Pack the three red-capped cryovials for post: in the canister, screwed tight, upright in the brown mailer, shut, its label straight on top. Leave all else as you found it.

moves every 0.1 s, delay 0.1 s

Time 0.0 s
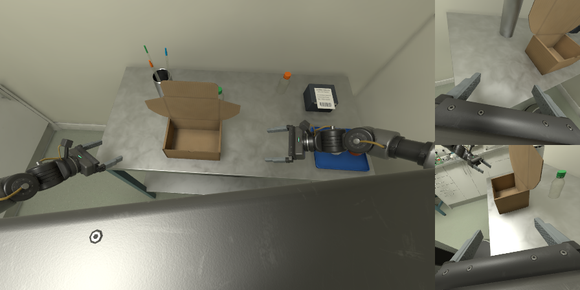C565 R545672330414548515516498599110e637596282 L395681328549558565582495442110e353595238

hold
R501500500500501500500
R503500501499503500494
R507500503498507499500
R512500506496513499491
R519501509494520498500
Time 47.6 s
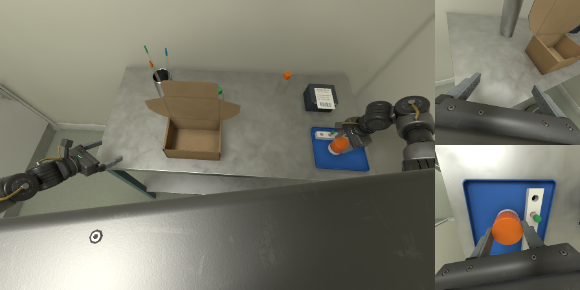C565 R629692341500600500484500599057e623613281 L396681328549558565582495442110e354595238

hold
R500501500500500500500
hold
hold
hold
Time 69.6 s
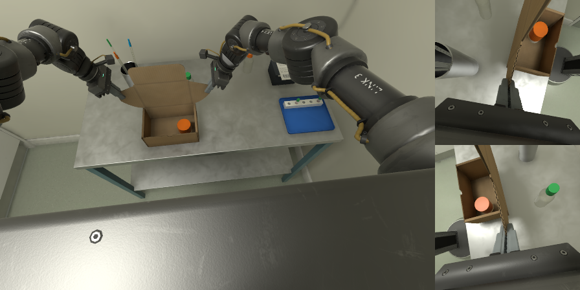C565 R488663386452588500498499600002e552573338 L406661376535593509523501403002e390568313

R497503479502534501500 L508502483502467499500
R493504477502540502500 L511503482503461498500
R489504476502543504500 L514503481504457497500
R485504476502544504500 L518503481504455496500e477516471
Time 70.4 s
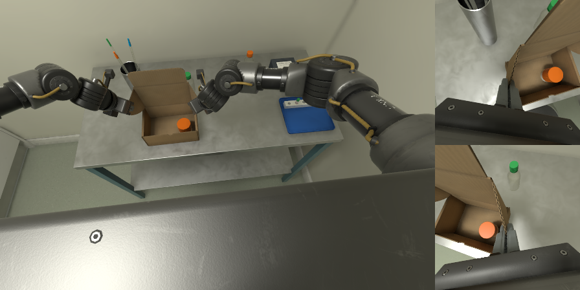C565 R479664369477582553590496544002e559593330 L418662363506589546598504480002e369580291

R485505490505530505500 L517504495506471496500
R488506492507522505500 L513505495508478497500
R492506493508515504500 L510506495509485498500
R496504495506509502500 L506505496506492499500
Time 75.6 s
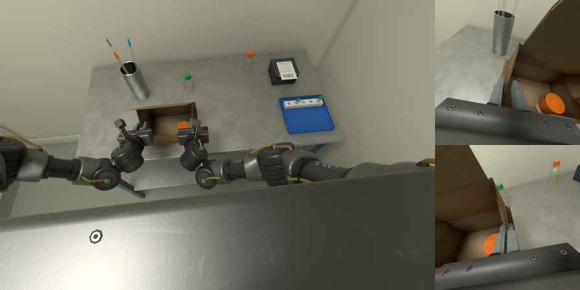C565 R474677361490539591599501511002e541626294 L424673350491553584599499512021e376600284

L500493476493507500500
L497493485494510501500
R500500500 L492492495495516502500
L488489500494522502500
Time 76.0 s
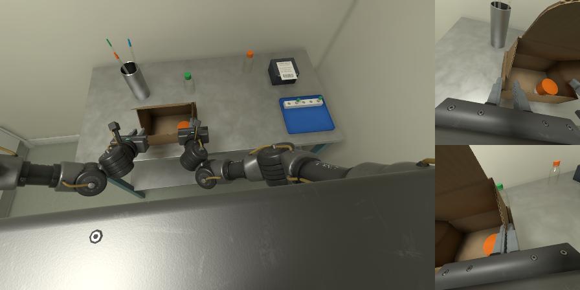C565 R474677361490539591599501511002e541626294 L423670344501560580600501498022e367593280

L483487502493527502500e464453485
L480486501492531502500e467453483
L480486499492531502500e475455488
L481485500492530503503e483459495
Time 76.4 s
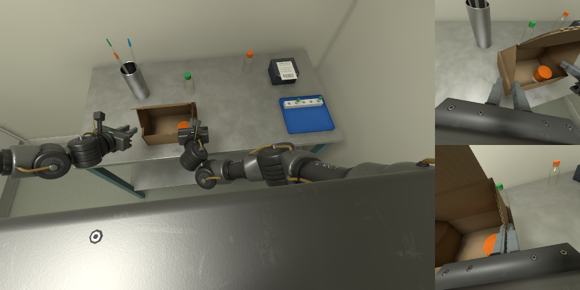C565 R474677361490539591599501511002e541626295 L417665344529568568591502459022e355575274

L484485506492525503500
L486482514493520504509
L490476527492514505500
L493471538492511506508
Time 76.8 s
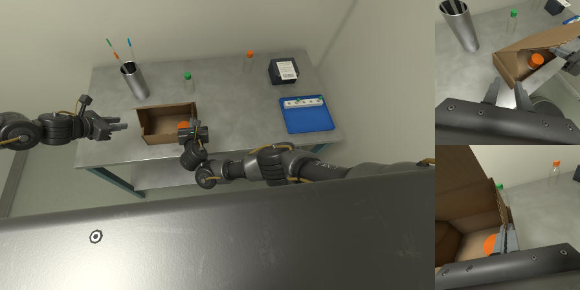C565 R474677361490539591599501511002e541626295 L411658349542575550576501435031e353562277

L497467545492510507500
L502468543492511508510
L514472535493514508500
L528481523494518506513e536477541
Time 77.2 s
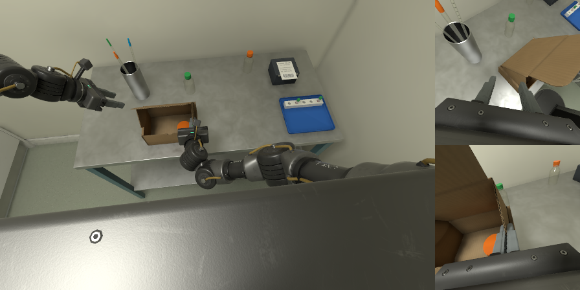C565 R474677361490540591599501511002e541626294 L412645365542584535564500423049e363551293

L544487513495522505500
L556490508496526505512
L559493504496527505500
L557493503496526504506
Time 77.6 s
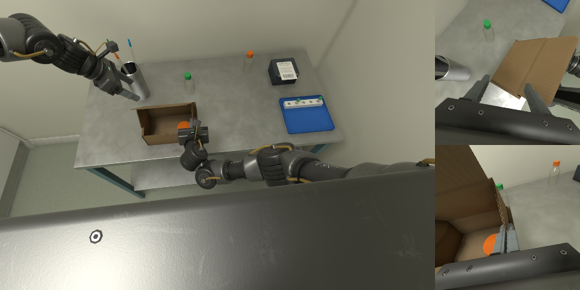C565 R474677361490539591599501511002e541626294 L432641369544589514535498406074e380545309

L546496500497520503500
L534499495498515502500
L520506484498509502500
L510513476499504501500
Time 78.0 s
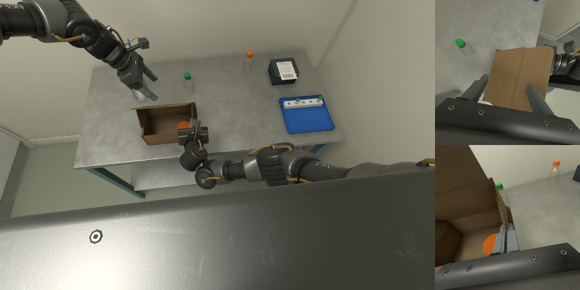C565 R474677361490539591599501511002e540626294 L446641367543591501512495401080e393543317

L504522474
L502528480500500499503e489525496
L501535488498500500500e498533498
L500538496497500500500
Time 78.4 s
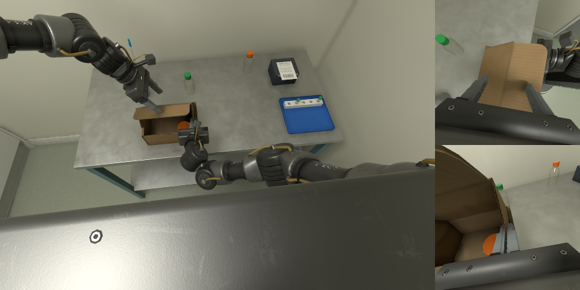C565 R474677361490539592599501511002e540626294 L448651360543590500512494401083e391551315

L500532502496500500500
L499525506497500500488
L499517505503500500500
L499512504510500501475
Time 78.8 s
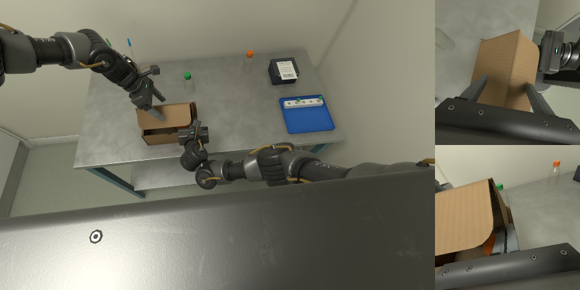C565 R474677361490539591599501511002e540626294 L448660360543590496511491401072e395559316

L498508506515500502500
L498507505516500502495
L499506505513499501500
R499499500500500500518 L499504504508499501500
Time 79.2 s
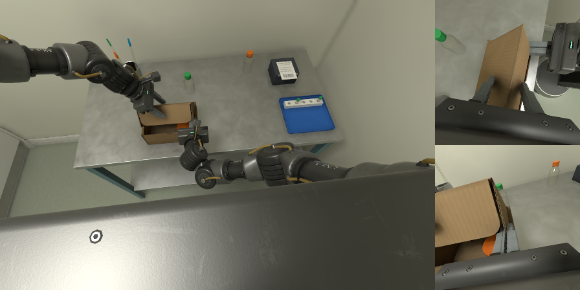C565 R474677362490539591599501510002e540626295 L448663363541590514511510401055e389560314

hold
R500500500
L500502501501500500497
R501501500500499501500 L500502501501500500496
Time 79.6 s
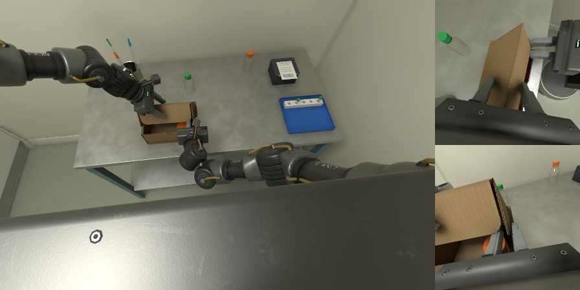C565 R474677361490539591599501510020e540626294 L447663363541590517511513402053e389560313

R500500498500498500500
R500500496500496500500
R501499491500492500500
R502499486500487500500
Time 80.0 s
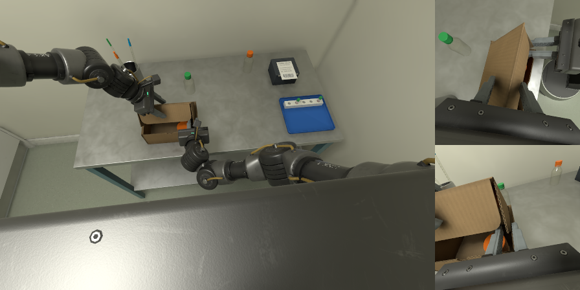C565 R474677360487539591599501514020e542626295 L448663363541590517511514402052e389560313

R502499482500483500500 L500502500501500500503
R503500480500481500500 L500504499503500501500
R506498483499483500500 L501508496509500501500
R512495488497485498500 L501512494514500501497
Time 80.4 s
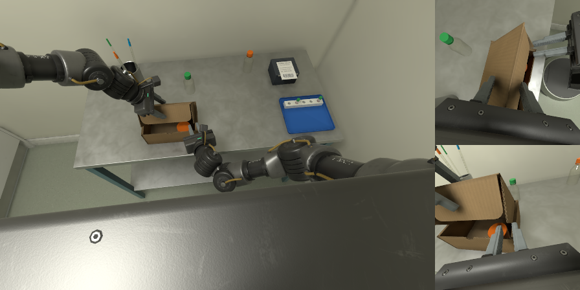C565 R475676353466540585593501536020e555626299 L447664363540589520511517402055e388561313

R522491495493486496500 L501516492520500502500e481525482
R531487499490486494500 L500518492523500502500e482531480
R535485501489487493500 L500519491522500502500
R532486500491488493500 L500516493518500502500
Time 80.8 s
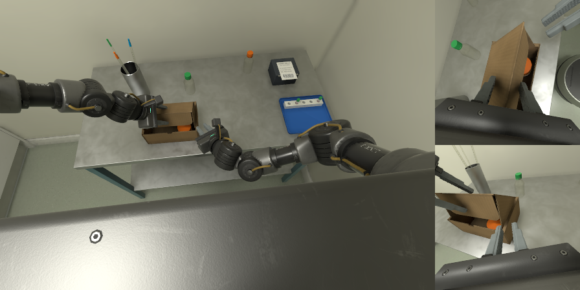C565 R486672350453552571583500555020e582616310 L448670359538580547510547412050e380572305

R523490500493491495500 L500511496512499502500
R513494500 L499507497507499501500
R505498500498498499500
L499502499501500500500
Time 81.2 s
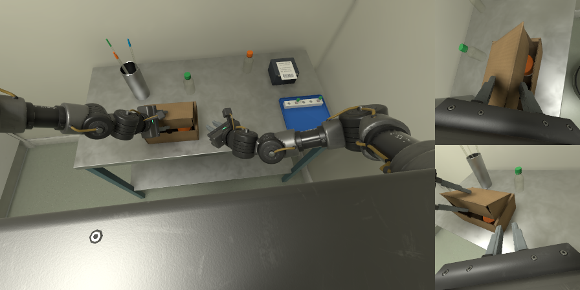C565 R492669350450558564579500562020e591609313 L448673358536575556510557418051e379577302

L499501500
hold
hold
L499501500498500500503
L500501499496500500515
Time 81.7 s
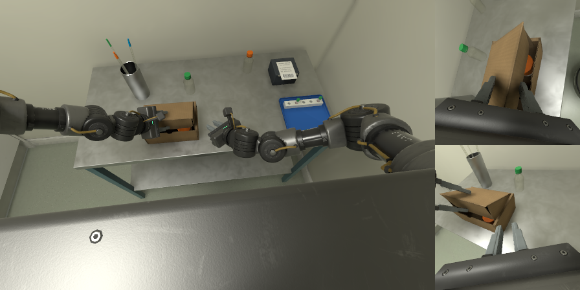C565 R493669350450559564578500562020e592609313 L448673358536574556510557419051e379578302

L501501498491500499500
L501500496485501498513
L501501494481501498500
L502499494481501498506
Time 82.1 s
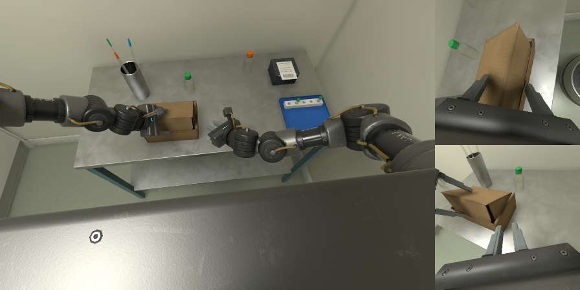C565 R493669350450559564578500562020e592609313 L448674356538583541510541409078e381573305

L502502493484500499500
L501506493489500499500
L501516493496501500500
L500523493502501500500
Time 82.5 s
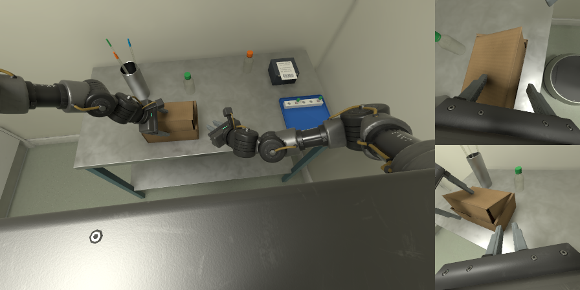C565 R493669350450558564578500562020e592609313 L449675354540587528510526404084e383571307

L500525495504500500500
L500521497504500500500
L500515499
L500510499
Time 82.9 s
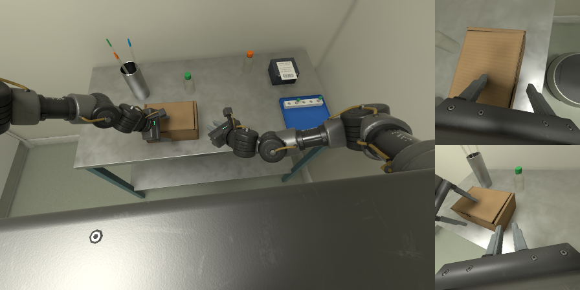C565 R493669350450559564578500562020e592609313 L449684353540586533510531406084e385579305

hold
hold
hold
R502499501499501501503 L500497500
R506497504498503503500 L500491500499500501478
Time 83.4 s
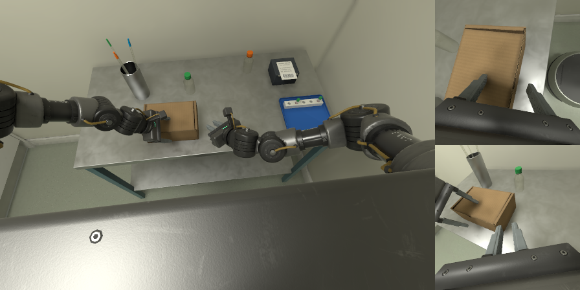C565 R493669350450559564578500562020e592609313 L449685353540586533510532406084e385579305

R514494508496507506500 L500480500
R523490513494512509500 L500470501500500500460
R535485519491518513500 L497463504499499498469e489472502
R543481524488522517503 L494460510497497497461
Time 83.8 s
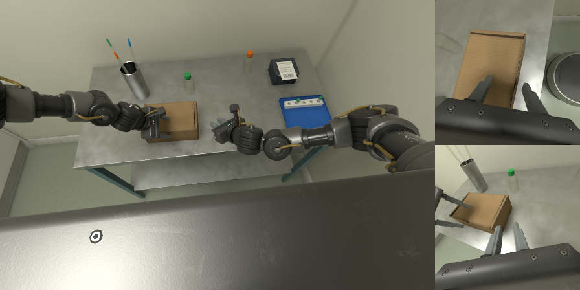C565 R499666354452558566585512552023e599607311 L449676353539586532510531405050e382571306

R549478528487525520500 L490460516494495495500
R552478529486527521500 L486461522492494493472
R553477530485528522500 L484461525492493492500
R554477531485528522503 L483460526492492493500
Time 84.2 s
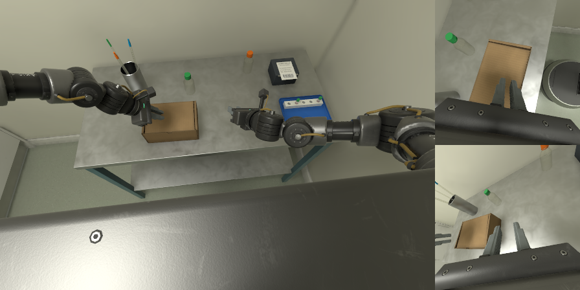C565 R519658366460559570589543515026e614601307 L444660360544585528519522404000e377561306

R554477531486528522500e530475495 L484460525491493493500
R555479532488527522504e527475495 L484461524491493492500
R558482537492526522500 L485463523492493493500
R559487541496525522505 L487468521493494494500
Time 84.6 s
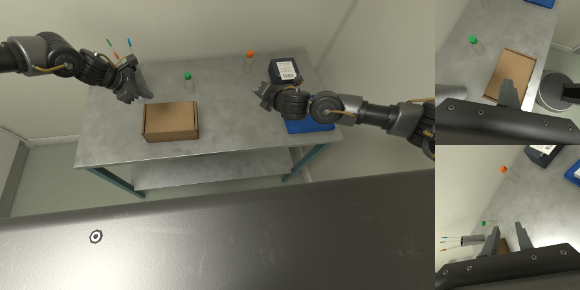C565 R541648379469561573570567474033e626591304 L437644370550583523530508405000e376553306

R559492544500523521500 L491476515495496496500
R559495546504521519505 L494487509497498497500
R557497546506520518500 L498494504
R556497545507520517503
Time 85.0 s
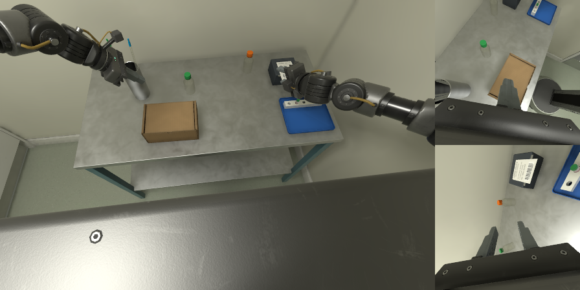C565 R562645395475554580541581458043e629590300 L434636375553582520535500406000e377550306

R550498540507518515500
R541498533506515513500
R527499522504510509500
R515499513502506505500e496501504
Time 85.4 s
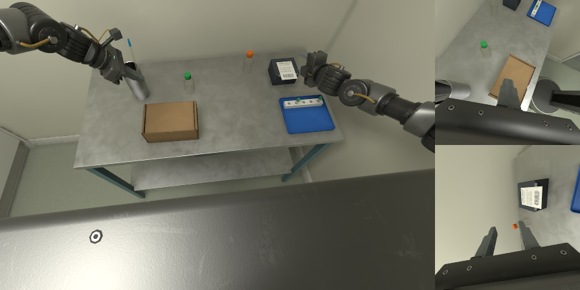C565 R584644412487542590509591459046e627594300 L434635375554582520535500406000e377550306

R506500504
hold
hold
R499500500
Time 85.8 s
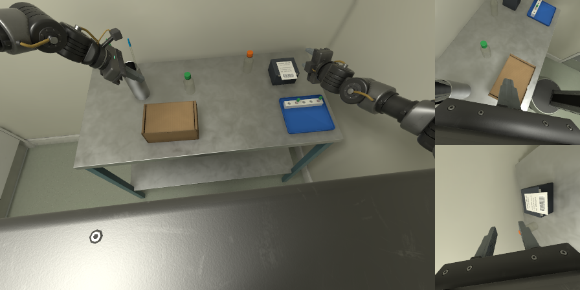C565 R587644414488541591505591459046e627594300 L434635375554582520535500406000e377550306

hold
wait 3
R500503499e500503500 L500504500e500502500
R500510500e500510500 L500510500e500509500
R500518500e500518500 L500518500e499517500
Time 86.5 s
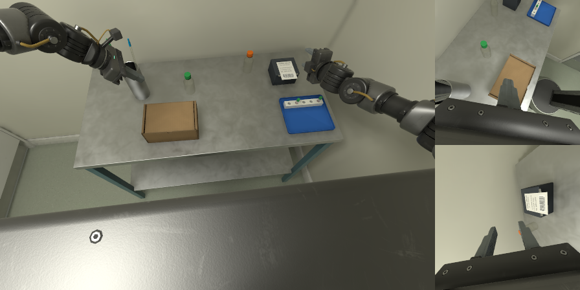C565 R586644414488541591505591460046e627594301 L434636375554582520535500406000e377550307

R500524500e499524500 L500524500e499523500
R500529500e498526500 L500529500e500527500
R500528500e498526500 L500528500e500526500
R500525500e499525500 L500525499e500524500
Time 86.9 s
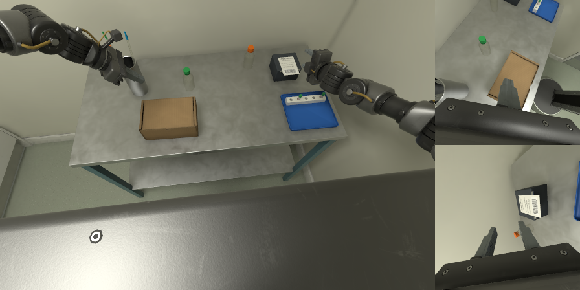C565 R587646414489541591505591459046e626594300 L434637375554582520535500406000e377550307

R500521500e500522500 L500521500e499522500
R500521499e500521500 L500521500e499521500
R500520500e500521500 L500521500e499521500
R500521500e500522500 L500521500e499521500
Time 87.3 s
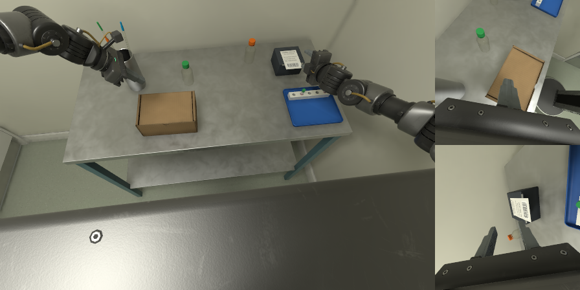C565 R586646414488541591505591459046e626596301 L434637375554582520535500406000e377552307

R500522500e500522500 L500522500e499522499
R499522500e500522500 L500522500e499522500
R500520500e501521500 L500520499e499521499
R500515500e503519500 L500515500e498518499
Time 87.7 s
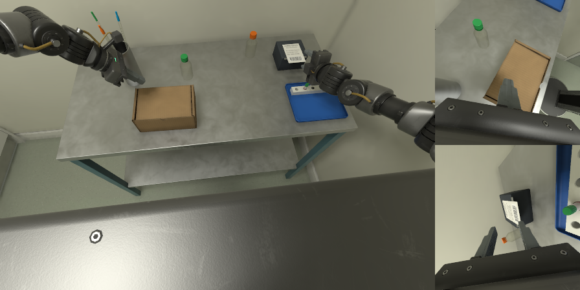C565 R586646414488541591505591459046e626595301 L434637375554582520535500406000e377551307

R500508500 L500508500
hold
hold
hold
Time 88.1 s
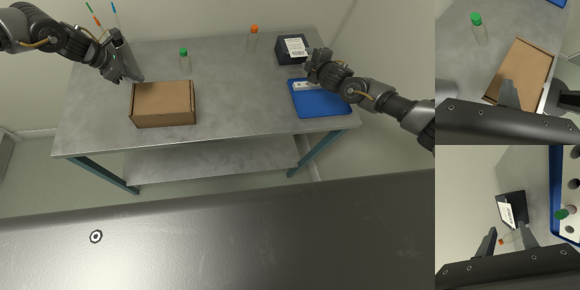C565 R586644414488541591505591459046e627594300 L434635375554582520535500406000e377549306

R500501499
hold
R500501501
R500502504
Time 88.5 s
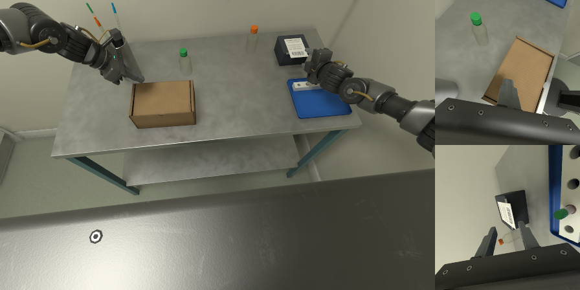C565 R586644414488541591505591459046e627594301 L434636375554582520535500406000e377550306

R499504509
R498508516
R497511522
R497511524
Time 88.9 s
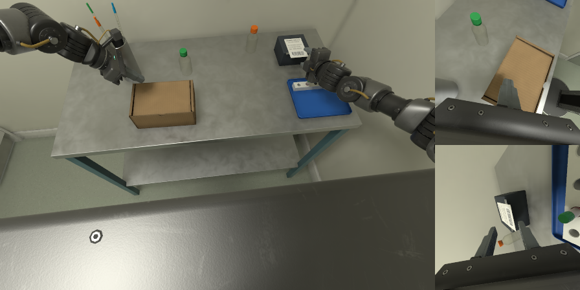C565 R586647419488541591505591459046e621596305 L434636375554582520535500406000e377550307

R498510522
R499507515
R499504509500501500460
R499502504500500500460
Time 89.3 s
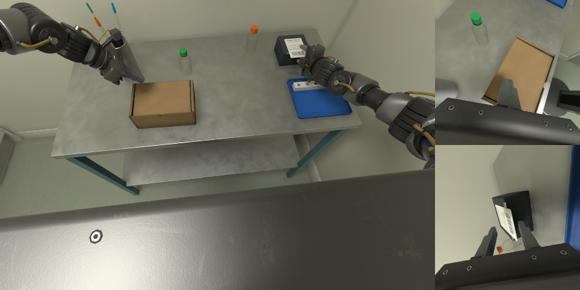C565 R585650426488541591505591459046e615597309 L434636375554582520535500406000e377550306

R500500501500500500460
hold
R500500500500500500468
hold
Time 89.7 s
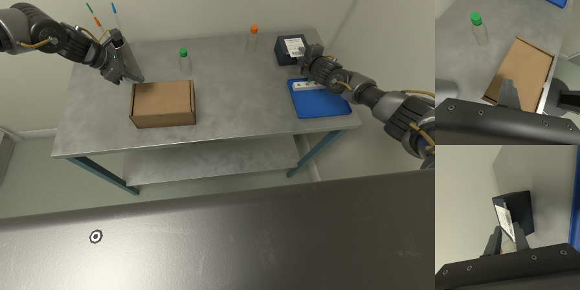C565 R585651428489541591505591459017e614598310 L434636375554582520535500406000e377550306

hold
hold
hold
Re502492505
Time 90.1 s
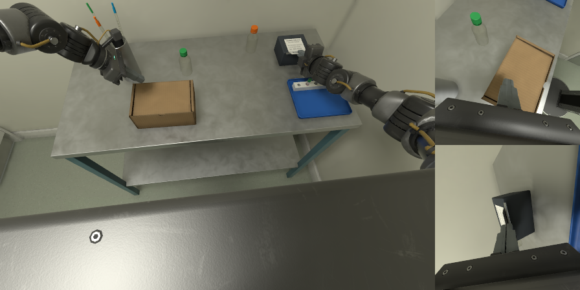C565 R585650428488541591505591460000e614598310 L434636375554582520535500406000e377550307

Re503486509
R500500500500500500500e503483510
Re502484510
Re501483511
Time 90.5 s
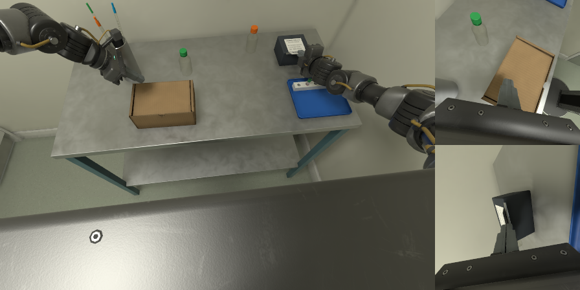C565 R585651428488540591505591460000e615593312 L434636375554582520535500406000e377550307

Re500483511
Re498484511
Re497484511
Re496484511
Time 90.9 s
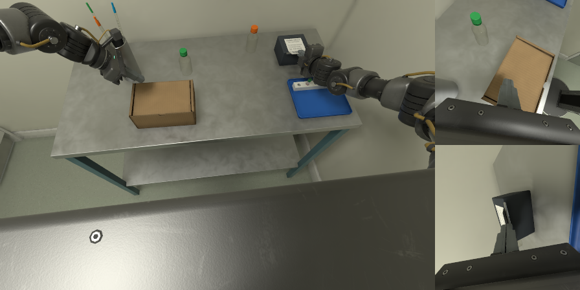C565 R585650428489540591505591460000e614585318 L434636375554582520535500406000e377550307

Re495485512
R500499499e497486509
R500496499e500489505
R500489497
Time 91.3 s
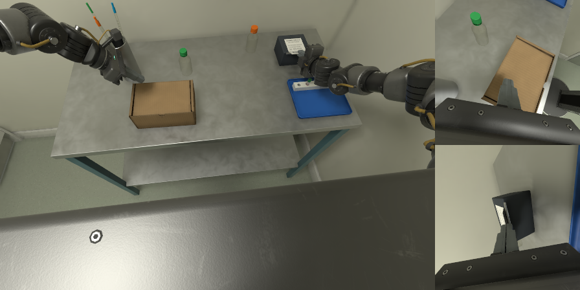C565 R585650427489541591505591460000e613580321 L434636375554582520535500406000e377550306

R501478494
R500471490
R495464488
R488463484
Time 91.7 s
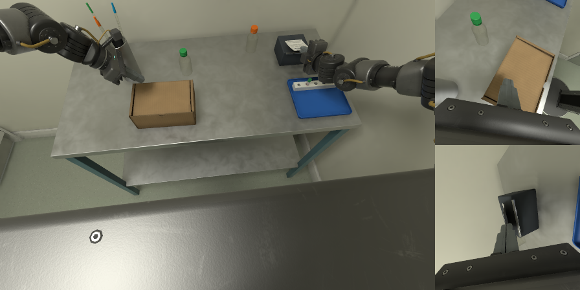C565 R585643426489541591505591460000e618575320 L434636375554582520535500406000e377550307

R477464480e517476493
R465469477e508481499
R454480476501500500500e497492505
R446491475e488501510
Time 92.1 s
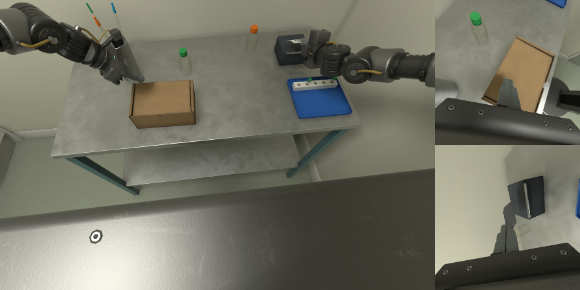C565 R575628417489540591505591460000e624565318 L434635375554582520535500406000e377550307

R442498475501501500500e480508514 L499501500500499500500
R439500475e474511517
R439500475501501500500e470512518 L500500500
R438500474e464514520
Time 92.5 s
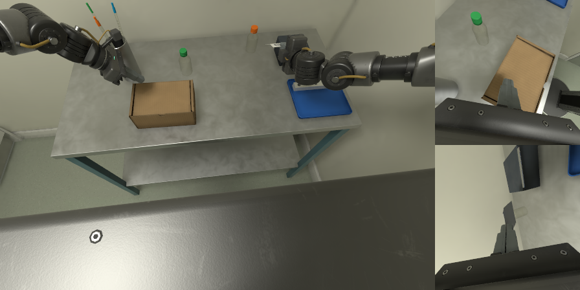C565 R551627406490539591505592461000e615568324 L434636375554582521536500407000e377550306

R439500474502500500500e460511520
R439499474e455508521
R440500474501501500500e449506521
R439499474501501500500
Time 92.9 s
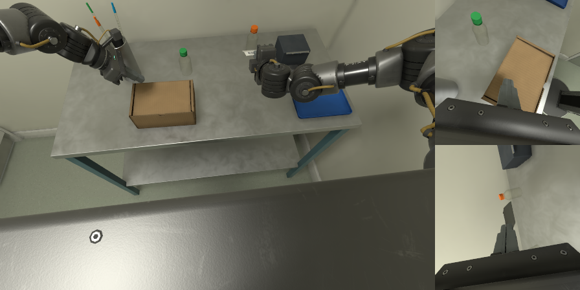C565 R527627395490538592505593463000e597572332 L434635375554582521536500407000e377550306

R439500474
R439500474501500500500
R439500473501501501500
R439499473502501501500
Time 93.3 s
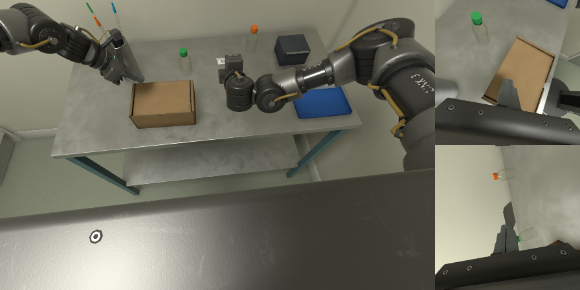C565 R506627386491537592504593463000e580574337 L434636375554582521536500407000e377550306

R439499473
R439500474
R440501474501500500500
R443503475
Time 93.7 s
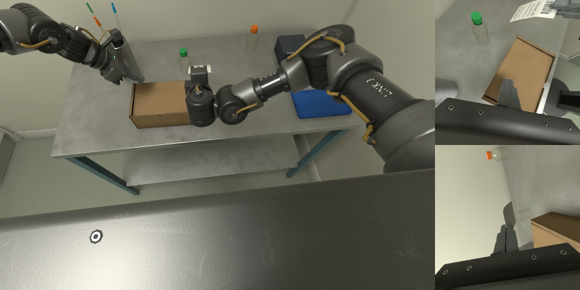C565 R481627375491535593503594465000e555578336 L434636375554582521536500407000e377550306

R447507475
R452511477500501500500
R458513480
R465513483
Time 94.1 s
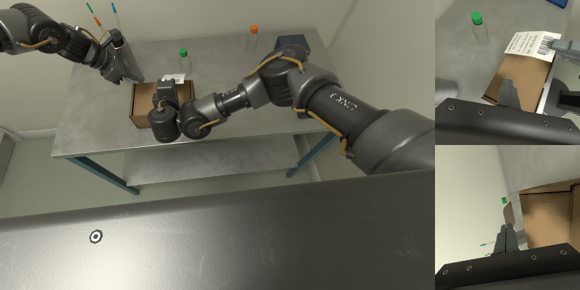C565 R457630364492534594503594466000e530587326 L434636375554582521536500407000e377550306

R478509488
R488505493
hold
hold
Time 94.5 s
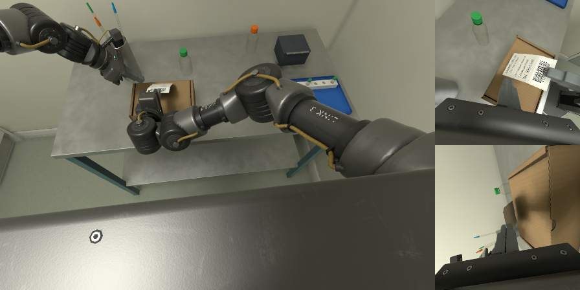C565 R449633360493534594503594466000e524589322 L434636375554582521536500407000e377550306

hold
hold
R500500500
hold
